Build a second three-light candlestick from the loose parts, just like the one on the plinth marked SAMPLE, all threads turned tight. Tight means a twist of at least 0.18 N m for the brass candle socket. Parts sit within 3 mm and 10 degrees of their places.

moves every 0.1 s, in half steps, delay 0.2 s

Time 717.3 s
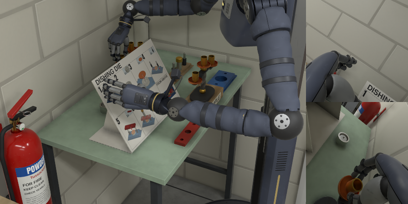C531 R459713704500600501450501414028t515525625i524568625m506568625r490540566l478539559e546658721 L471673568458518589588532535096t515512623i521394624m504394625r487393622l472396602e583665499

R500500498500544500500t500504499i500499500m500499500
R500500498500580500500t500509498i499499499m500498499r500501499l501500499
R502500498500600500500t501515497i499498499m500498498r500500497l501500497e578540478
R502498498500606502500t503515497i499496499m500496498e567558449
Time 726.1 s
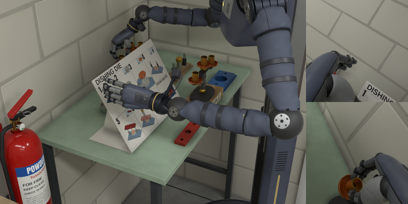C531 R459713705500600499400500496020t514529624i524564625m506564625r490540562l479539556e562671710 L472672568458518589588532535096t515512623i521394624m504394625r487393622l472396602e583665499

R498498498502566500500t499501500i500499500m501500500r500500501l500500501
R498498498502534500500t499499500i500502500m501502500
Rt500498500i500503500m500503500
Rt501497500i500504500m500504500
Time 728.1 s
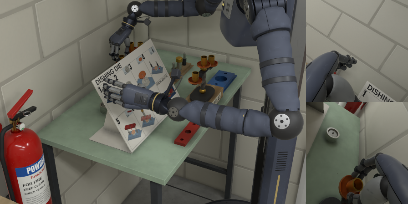C531 R459713704501600502434502425030t515524625i524570625m506570625r490540566l479539559e551659722 L472673568458518589588532535096t515512623i521394624m504394625r487393622l472396602e583665499

R502498498500504500500t500500499i500495500m500494500
R502500498500536500500t500504499i500499500m500499500
R502500500500572500500t500509498i499498499m500498499r500500499l500500499e560520500
R500500500500598500500t502514497i499498499m500497498r500500497l500500497e575536483
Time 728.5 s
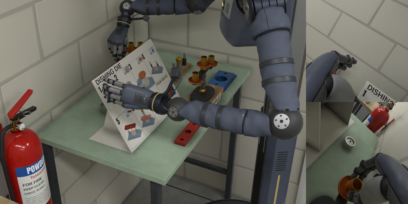C531 R459713705499600500456500410022t515527625i524564626m506564626r490540566l479539559e544657722 L471673568458519589588532535096t515512623i521394624m504394625r487393622l472396602e583665499

R500498498500606500500i499496498m500495497e570552457
R500498498500608500500t503513497i499494499m499494498r500500497
R498500498500610502500r500500497l501501498e536566416
R498498498500612502500l501501498
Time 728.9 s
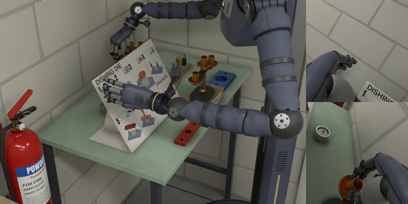C531 R459713705500600500411501454020t514529624i524564625m507564625r490540563l479539557e558664718 L472672568458518589588532535096t515512623i521394624m504394625r487393622l472396602e583665499

R500498498500614500500i499494498r500500497l501501498
R498498498502604500500t501508498i500496499m500496498r500500499l500500499
R498498498502572500500t500502500i500499500m500499500r500500501l500500501
R500498498502536500500t500499500i500501500m500501500
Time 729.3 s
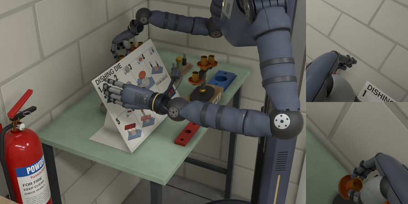C531 R459713705500600499406500533019t515530625i523564626m506564626r490540561l479540555e561678697 L472672568458518589588532535096t515512623i521394624m504394625r487393622l472396602e583665499

R500498500502504500500t501497500i500503500m500502500
R500500500502472498500t501497500i500504500m500503500
R500500500500430498500t501495500i500505500m500504500r500500501
R500500500500400500500t500497500r500500502l500500502
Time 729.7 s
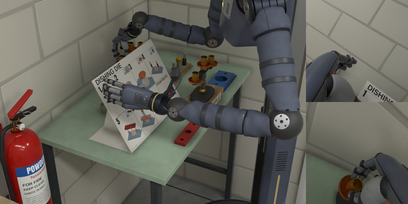C531 R459713704499600500421499561023t514527625i524565626m506566626r490540561l479540555e558681686 L471673568458518589588532535096t515512623i521394624m504394625r487393622l472396602e583665499

R500500502500390500500l500499503
R500500502498388500500r500500502
R500500502498390500500r500500502e470432587
R500498502498392500500i500499500l500500501
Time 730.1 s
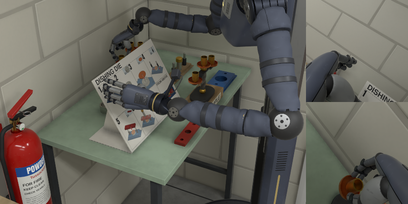C531 R459713704501600501400501502031t515523625i524570626m506570626r490540563l479540557e562673707 L472673568458518589588532535096t515512623i521394624m504394625r487393622l472396602e583665499

R498498498498390500500r500500502l500500501e431460529
R498496500496396500500t500507500i500494500m501494500
R498496500496426500500i500494500
R500498500498462500500t500507499i500494499m500494499
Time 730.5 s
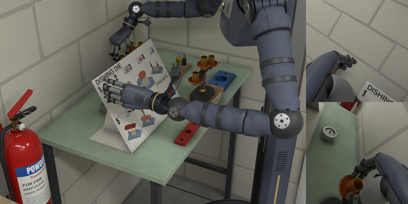C531 R459713704501600502430501429031t515523625i524570626m506570626r490540565l479539559e552660721 L472673568458518589588532535096t515512623i521394624m504394625r487393622l472396602e583665499

R502500498498494500500t500503499i500498499m500498499
R502498498500524500500t500507498i499498499m500497498r500500499l500500499
R500500498500562500500t501511497i499496499m500496498r500500497l501500497
R500500500500592500500t502513497i499495499m500495498
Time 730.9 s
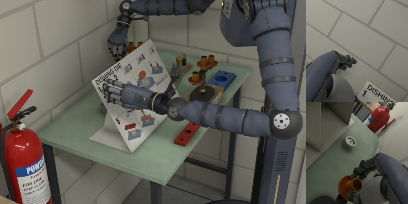C531 R459713705500600500458500409021t515527625i524564625m506564626r490540566l479539559e544658721 L471673568458519589588532535096t515512623i521394624m504394625r487393622l472396602e583665499

R502498498500604500500r500500497e575530487
R500498498500604502500r500500497l500500498
R500500498500606502500t503511497l500500498e544556437
R500498498500610500500m500494498r500500497l500500498
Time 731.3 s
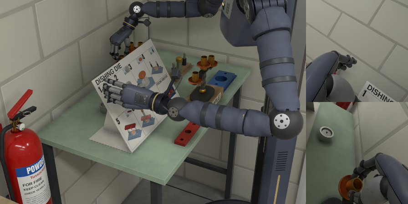C531 R459713705501600500414501448019t514529624i524564625m506564625r491540563l479539557e557662720 L472673568458518589588532535096t515512623i521394624m504394625r487393622l472396602e583665499

R498498498500614500500r499500497l501501498
R498498498502612500500t503509498m500495499l500500498
R500498498502586500500t501504499i500498499m500498499r500500501l501500500
R500498498502552500500t499500500i500501500m500501500l500499501
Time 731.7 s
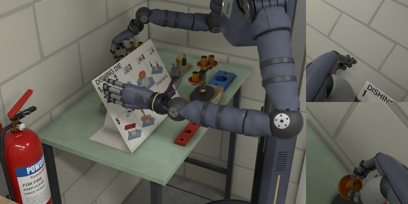C531 R459713705500600499403500525019t514529624i524564625m507564625r491540560l479540554e562675703 L472672568458518589588532535096t515512623i521394624m504394625r487393622l472396602e583665499

R500498498502514500500t500498500i500502500m500502500
R500498500502486500500t500497500i500503500m500503500l500500501
R500500502502446500500t501496500i500504500m500504500
R500502500500410498500
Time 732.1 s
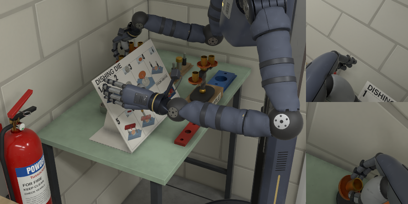C531 R459713704499600500422500562022t513528624i524565625m507566626r491540560l479539554e558680690 L471673568458518589588532535096t515512623i521394624m504394625r487393622l472396602e583665499

R500502502500392498500r500500502l500500502
R500500502498388500500t501499500i500501500e501428614
R500498502498392502500r500500502l500500503
R500496502498396502500r500500502e460440564
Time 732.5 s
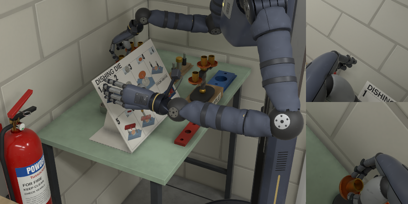C531 R459713704501600501400501510030t514524624i524569625m507570626r491540561l479539555e562672708 L472673568458518589588532535096t515512623i521394624m504394625r487393622l472396602e583665499

R498496502498396500500r500500502
R498498500498394500500l500500502
R498498500498410500500t500505500i500495500m500494500r499500502
R500498500498442500500
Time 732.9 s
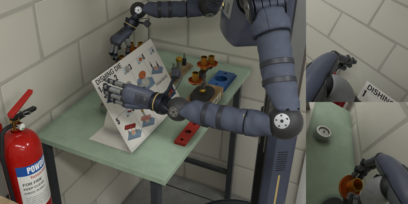C531 R459713704500600501423501436031t515524624i524569625m507570626r491540564l479539558e554659722 L472672568458518589588532535096t515512623i521394624m504394625r487393622l472396602e583665499

R500498500498476500500t500505500i500495500m500494500
R502498498498506500500t500499500i500495500m500495500
R502500498500540500500t500503499i500499500m499498499
R502500500500576500500t501509498i499498499m499497498r500501498l501500498e565516506
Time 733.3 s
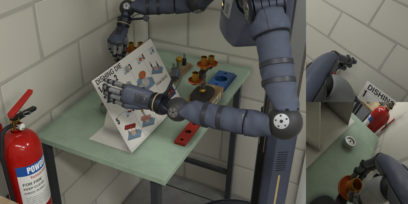C531 R459713705500600500459500409022t515527625i524565625m507565626r490540566l478539560e544656722 L471673568458519589588532535096t515512623i521394624m504394625r487393622l472396602e583665499

R500500500500598500500t502514497i499497499m499496498r500500497e575536485
R500500498500604500500i499496498m500495498l501500497e569552461
R500498498500604500500i499495498m500494498r500500497e553558443
R500498498500608500500r500500497l501500497
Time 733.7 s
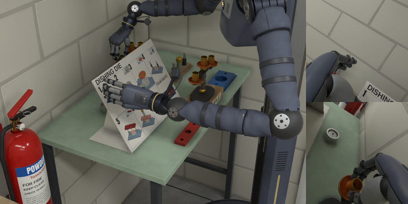C531 R459713705500600500421500439020t514528624i524564625m506564625r490540564l479539558e555660722 L471673568458518589588532535096t515512623i521394624m504394625r487393622l472396602e583665499

R500498498500612502500i499494499e514570396
R500498498502614502500r500501497l500500498
R500498498502604500500t501507498i500496499m500496498r500500499
R498498498502572500500t500502500i500499500m500499500r500500501l500500501
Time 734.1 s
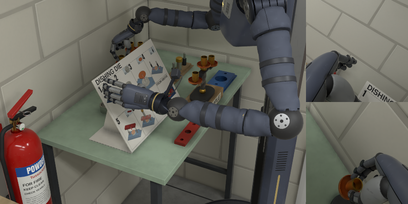C531 R459713705500600499401500513019t514529624i524564625m506564625r490540561l479539555e563674706 L471673568458519589588532535096t515512623i521394624m504394625r487393622l472396602e583665499

R498498498502540500500t500499500i500501499m500501500
Rt501498500i500503500m500502500
Rt501497500i500504500m500503500
Rt501497500i500504500m500503500
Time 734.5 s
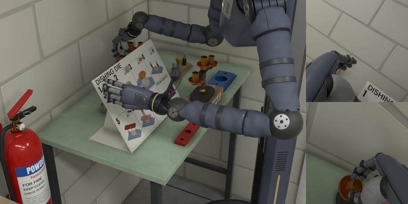C531 R459713704499600500423499563022t513528625i524564625m506565626r490540561l479539555e558681688 L471673568458518589588532535096t515512623i521394624m504394625r487393622l472396602e583665499

Ri500501500
Ri500501500m500503500r500500502l500500502
R502500500500498498500i500501500r500501503
R502500500500488500500m500501499r500501503
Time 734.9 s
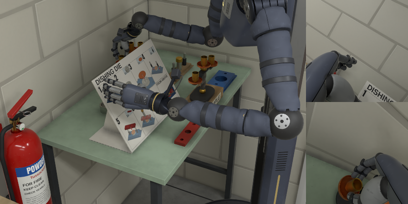C531 R459713704499600500424499564028t515525625i524568625m506568626r490540561l479539556e557681687 L472673568458518589588532535096t515512623i521394624m504394625r487393622l472396602e583665499

R500502502500466500500r500500502l500500502
R500502502500430500500r500500502
R500500502500402500500i500501500
R502500502498390500500l501500501
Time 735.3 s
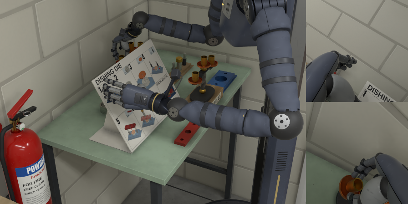C531 R459713704500600500416500555030t515524625i524569625m506570625r490540564l478539558e559680690 L471673568458518589588532535096t515512623i521394624m504394625r487393622l472396602e583665499

R500498502498388500500
R498498502498392500500e470430587
R498498500498396500500
R498498498498396500500
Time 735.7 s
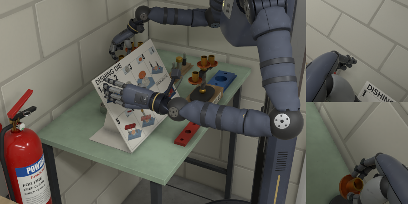C531 R459713704501600501402501481031t515524625i524570625m506570625r490540566l479539559e561667715 L472672568458518589588532535096t515512623i521394624m504394625r487393622l472396602e583665499

R498496500498398500500t500504500i500498500m500497500
R500496500496422502500t500506500i500490500m500491500
R500496500496454500500m500496500
R502498500498490500500t500500499i500496500m500495500
